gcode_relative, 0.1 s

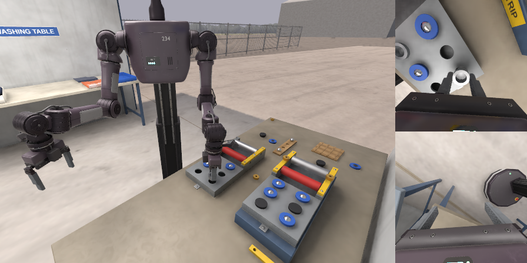R 490 -394 166, 0 0 -100, -93 38 0, 110. L 470 193 74, 0 0 -100, 100 -7 0, 38. Base. Camera 1063 45 619, -87 12 -48, 14 99 0

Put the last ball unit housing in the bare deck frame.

T2 G91 G1 X1.1 Y-0.5 Z-4.9 A0.0 B0.0 C0.0 S28.6
